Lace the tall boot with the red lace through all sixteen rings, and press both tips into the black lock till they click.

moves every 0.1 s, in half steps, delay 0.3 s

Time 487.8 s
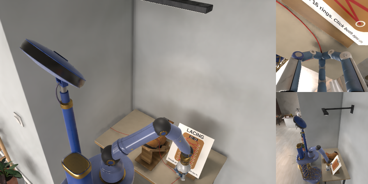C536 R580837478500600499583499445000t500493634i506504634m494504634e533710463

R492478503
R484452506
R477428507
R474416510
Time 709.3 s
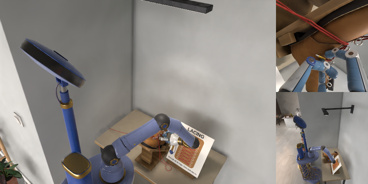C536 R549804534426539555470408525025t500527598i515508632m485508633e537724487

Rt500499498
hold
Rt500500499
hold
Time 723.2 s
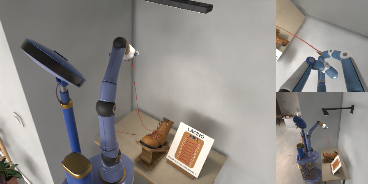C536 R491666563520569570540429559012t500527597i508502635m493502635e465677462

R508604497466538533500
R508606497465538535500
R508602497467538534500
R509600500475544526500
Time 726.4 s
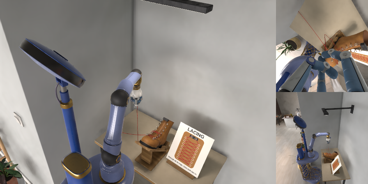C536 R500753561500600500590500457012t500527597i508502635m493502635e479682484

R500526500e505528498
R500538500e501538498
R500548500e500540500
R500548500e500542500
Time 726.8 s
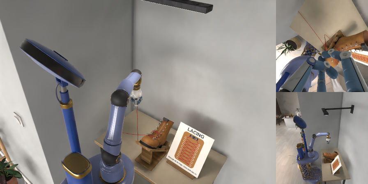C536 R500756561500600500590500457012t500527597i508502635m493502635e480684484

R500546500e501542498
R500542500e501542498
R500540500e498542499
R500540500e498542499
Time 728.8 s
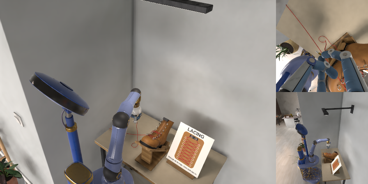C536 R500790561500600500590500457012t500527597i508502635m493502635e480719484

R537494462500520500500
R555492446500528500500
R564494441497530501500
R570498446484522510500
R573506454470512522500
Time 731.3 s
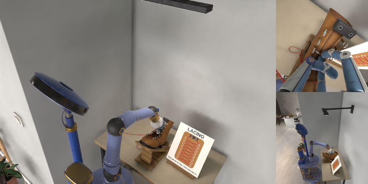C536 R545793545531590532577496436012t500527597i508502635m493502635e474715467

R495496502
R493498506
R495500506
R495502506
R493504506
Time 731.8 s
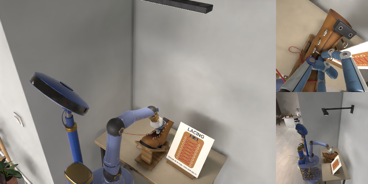C536 R544792546531590532577496436012t500527597i508502635m493502635e474715467

R496500505
R498496505
R498498505
R497502503
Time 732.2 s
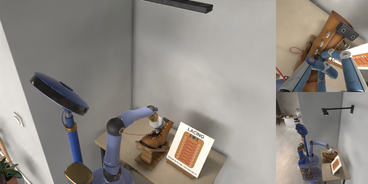C536 R543793547531590532577496436012t500527597i508502635m493502635e474715467

R497502503
R496500505
R495500506
R495502506
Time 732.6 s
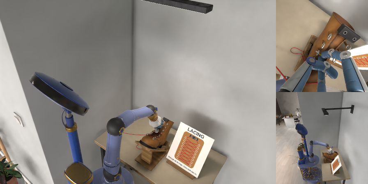C536 R542793548531590532577496436012t500527597i508502635m493502635e474715467

R496500505
R497500503
Rt500500501
Rt500501502i496499498
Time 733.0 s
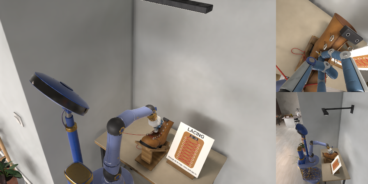C536 R541793549531590532577496436012t500527597i508502635m493502635e474715468

hold
Rt500501503
Rt500499500m504499497
Rt500499501
R499502502i497499499
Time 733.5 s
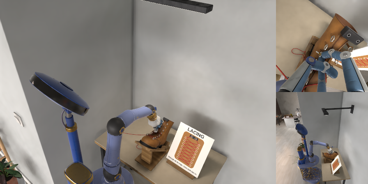C536 R541793549531590532577496436013t500528599i508503635m493503635e474715468

Rt500499501
hold
Rm502498499
hold
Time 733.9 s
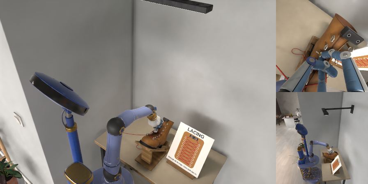C536 R541793549531590532577496436013t500527600i508503635m493503635e474715468

Rt500501499i502501501m498501501
Rt500501498i501501500m499501500
hold
R500500500i501501500m499501500
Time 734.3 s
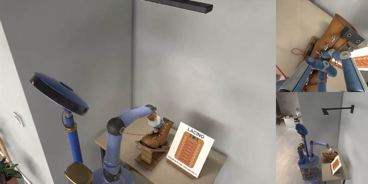C536 R541793549531590532577496436012t500526601i508503636m493503636e474715468

Rt500499500
Ri502501501m498500501
hold
Ri502501501m498500501
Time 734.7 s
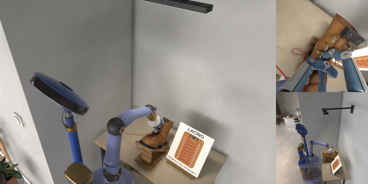C536 R541793549531590532577496436015t500527599i509505636m492505636e474715468

Rt500500499m499501500
Rm499501500
Ri502501501m498502501
hold
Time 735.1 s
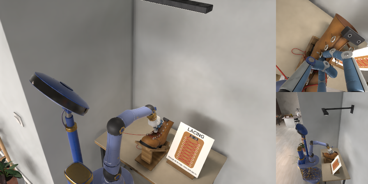C536 R541793549531590532577496436017t500526599i511506637m490505637e474715468

Rt500501500i502501501
Ri502501501m498501501
R497492497t500499500i502501501m498501501
R494480493t500499501i502502501m498501501
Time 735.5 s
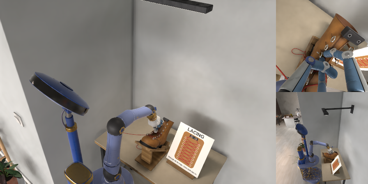C536 R541793549531590532577496436020t500526598i512507637m488506637e474715468

R491472491m498502501
R491474491t500500499i502502501
R493480492t500500499i502501501m498502501
Ri502501501m498501501
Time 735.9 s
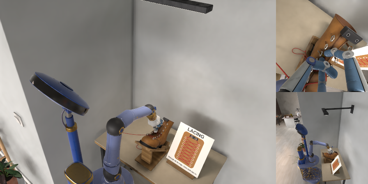C536 R540790548531590532577496436023t500526599i514508638m486508638e472715466

Rt500500499i502501501m498501501
Rt500501500i502501501m498501501
R500498500i502501501m498501501
Rt500501501i502501501m498501501
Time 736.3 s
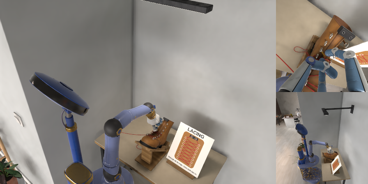C536 R539787547531590532577496436026t500526597i516509639m484509639e471715465

Rt500501501i502501501m498501501
Ri502501501m498501501
Rt500501501i502501501m498501501
Ri502501501m498501501
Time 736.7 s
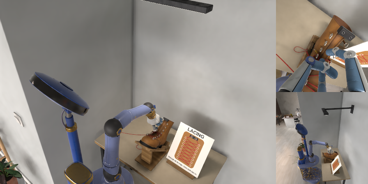C536 R539787547531590532577496436030t500527598i518511640m482510640e471715465

Ri502501501m498501501
Ri502501501m498501501
Rt500500502i502501501m498501501
Rt500499501i502501501m498501501
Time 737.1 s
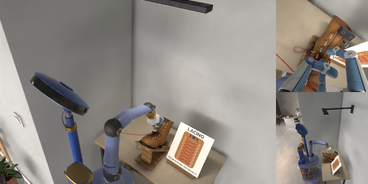C536 R539787547531590532577496436034t500528599i520512641m480511641e471715465

Ri502501501m498501501
Rt500500501i502501501m498501501
Ri502501501m498501501
Rt500501500i502501501m498501501
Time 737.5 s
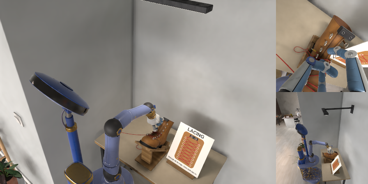C536 R539787547531590532577496436036t500528600i522513643m478512642e471715465

Rt500500501i502501501m498501501
Rt500500499i502501501m498501501
Rt500499500i502501501m498501501
Ri502501501m498501501
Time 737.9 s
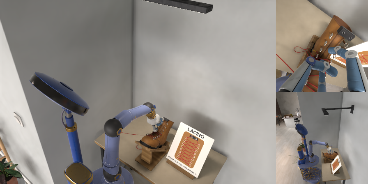C536 R539787547531590532577496436039t500528601i524514644m477513643e471715465

Rt500500501i502501501m498501501
Ri502501501m498501501
Rt500501500i502501501m498501501
Rt500500501i502501501m498501501
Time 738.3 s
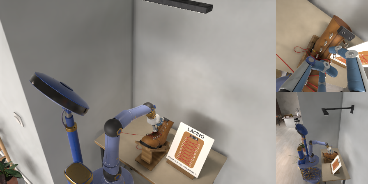C536 R539787547531590532577496436042t500528601i526515645m475515644e471715465

Rt500500499i502501501m498501501
Rt500499500i502501501m498501501
Ri502501501m498501501
Rt500500501i502501500m498501500
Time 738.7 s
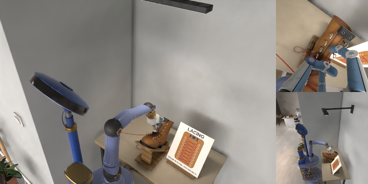C536 R539787547531590532577496436045t500528602i528516646m473516646e471715465

Ri502501500m498501500
Rt500501500i502501500m498501500
Ri502501500m498501500
Ri502501500m498501500
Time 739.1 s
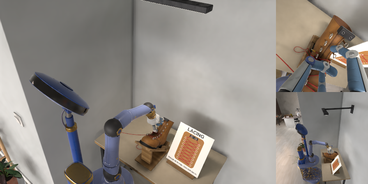C536 R539787547531590532577496436049t500528602i530517647m470517646e471715465

Rt500499500i502501500m498501500
Rt500499500i502501500m498501500
Ri502501500m498502500
Rt500501500i502501500m498502500
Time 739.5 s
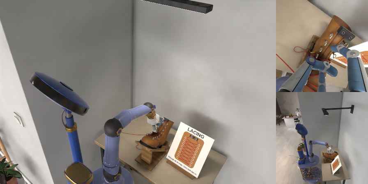C536 R539787547531590532577496436052t500529602i532518647m469518646e471715465

Ri502501500m498501500
Ri502501500m497501500
Rt500499500i502501500
Ri502501500m498501500
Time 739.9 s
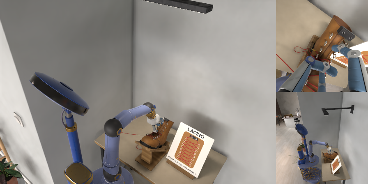C536 R539787547531590532577496436055t500528602i534519647m466520646e471715465

Rt500499500i502501500m498502500
Ri502501500m498502500
Rt500501501i502501500m498501500
Rt500501500i502501500m498501500
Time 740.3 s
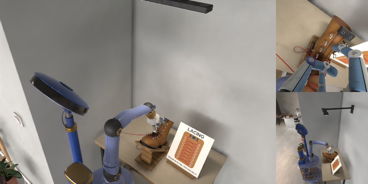C536 R539787547531590532577496436058t500528602i536521647m464520646e471715465

Ri502501500
hold
Rt500499500
hold
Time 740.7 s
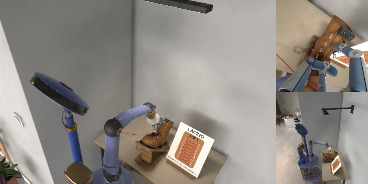C536 R539787547531590532577496436061t500528602i538522646m462522646e471715465

hold
Rt500500501
Rt500501500
hold
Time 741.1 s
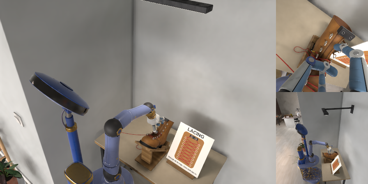C536 R539787547531590532577496436062t500528602i539522646m462522646e471715465

Rt500500499
Rt500499500
hold
Rt500501500
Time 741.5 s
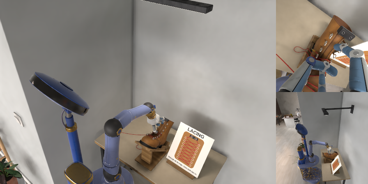C536 R539787547531590532577496436062t500529602i539522646m462522646e471715465

Rt500501500
hold
hold
Rt500499500
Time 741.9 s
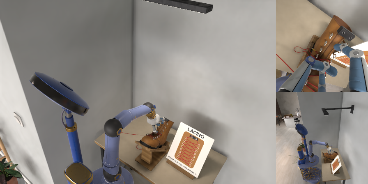C536 R539787547531590532577496436062t500528602i539522646m462522646e471715465

hold
hold
hold
Rt500501500
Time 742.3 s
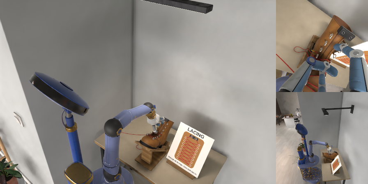C536 R539787547531590532577496436062t500528602i539522646m462522646e471715465

hold
hold
Rt500499500
hold
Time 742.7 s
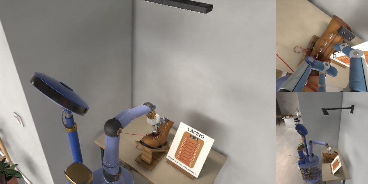C536 R539787547531590532577496436062t500528602i539522646m462522646e471715465

hold
Rt500501500
hold
R500500500t500495507i499499499m502499498
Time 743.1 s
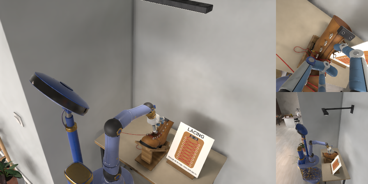C536 R539787547531590532577496436062t500528602i539522646m462522646e471715465

R494502504489500495500t500469525i494497492m507496491
R486504511475502487500t500455529i489494486m511494486
R478508519458504477500i490494488m510494489
R472510523444506468500i490494493m509494494
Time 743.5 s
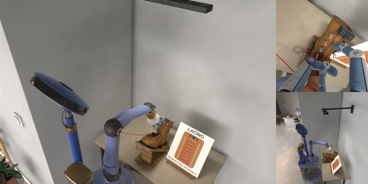C536 R539787547531590531577495436059t500526606i538522646m463522645e471715465

R473514525437508461500i490495497m509494498
R478518525436510458500t500498501i490495499m510494499
R481522522439512455500t500501500i499500499m501500499
R486528518443516452500t500503499i499499498m501500498
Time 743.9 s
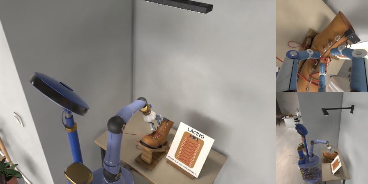C536 R534789550551586495569456443031t500483632i524514633m477513633e478718479

R490532513445518451500t500499500i497498500m503499500e514576629
R494534513446518454500i497498501m503498501
R496528509455514462500t500498501i497498501m503498501
R496520505468510473500i499500500m500499500e479556567
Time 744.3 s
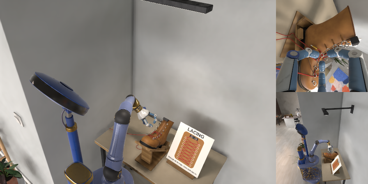C536 R532793553569561461547421460025t500485632i520512631m480512631e483730505

R498510499483506484500t500504498i496498497m504498497e479530537
Rt500499500i499500500m501500500
Rt500501499i497498499m504498499
R500500500t500498501i501500502m499500502
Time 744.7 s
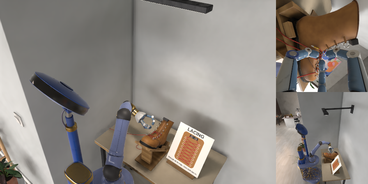C536 R531797554575530441523404481022t500482633i517510632m483510632e480742520

Rt500501500i500499500m500499500
Rt500499501i500500501m499500501
Rt500504503
Rt500504504
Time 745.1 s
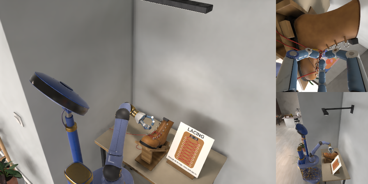C536 R531798554575528440521404483018t500483632i515509632m485508632e480742520

Rt500508498
Rt500510495
Rt500510495
Rt500510494
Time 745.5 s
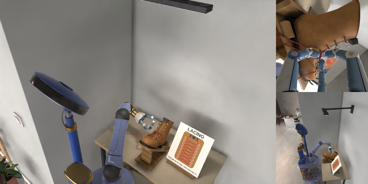C536 R531798554575528440521404483016t500488635i515509632m485508633e480742520

Rt500509494
Rt500509494
Rt500509493
Rt500509493
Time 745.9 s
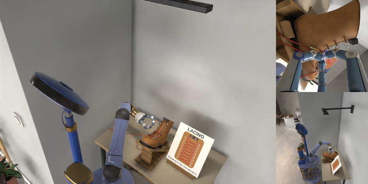C536 R531798554575528440521404483008t500499628i515509632m485508633e480742520

Rt500508493
Rt500508492
Rt500507492
Rt500507492
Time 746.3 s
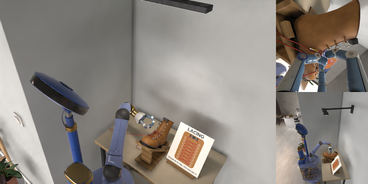C536 R531798554575528440521404483014t500510620i515509632m485508633e480742520

Rt500507491
Rt500506492
Rt500506492
R503508499t500505492
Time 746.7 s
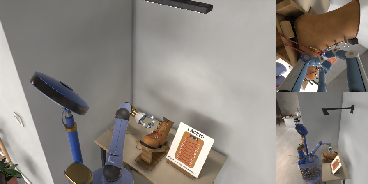C536 R531798554575528440521404483020t500520609i515509632m485508633e480742520

R506520496e488506508
R510528493t500502497e486506507
R510526493
R510520492t500501501
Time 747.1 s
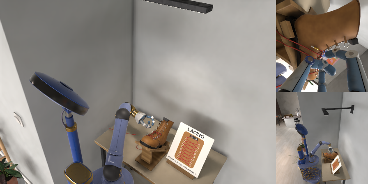C536 R531799554575528440521404483024t500526600i515509632m485508633e479743521

R513510491
R508504493
Rt500500498
R500500500t500499499
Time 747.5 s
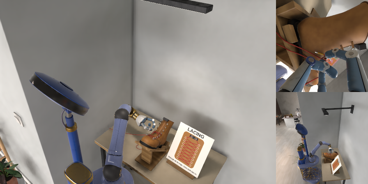C536 R534804552575527440521404483025t500527599i515509632m485508633e479744521

Rt500499499
Rt500499499
Rt500500499
R503500499
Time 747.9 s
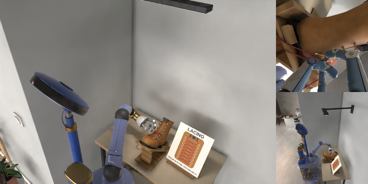C536 R534804552575528440521404483025t500527598i515509632m485508633e479743521

R503500497t500501501
Rt500501502
R502500496
R503500497
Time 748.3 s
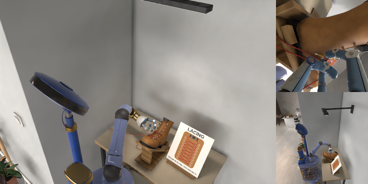C536 R535804552575528440521404483025t500527597i515509632m485508633e480743521

Rt500499499
R503500499
R503502497
Rt500500499
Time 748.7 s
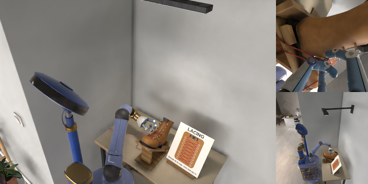C536 R535804551575528440521404483026t500528599i515509632m485508633e480743521

R503500497
hold
R501500498t500500501
R501502498t500500502
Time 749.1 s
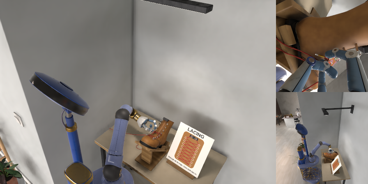C536 R536805551575528440521404483025t500527598i515509632m485508633e480743521

Rt500501502
hold
Rt500500498
Rt500499499
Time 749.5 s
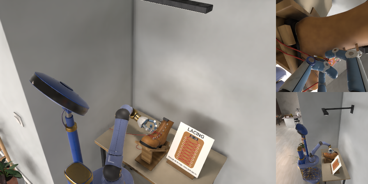C536 R536805550575528440521404483025t500527599i515509632m485508633e480743521

hold
R503500499t500499499
Rt500500499
R503500497t500501500
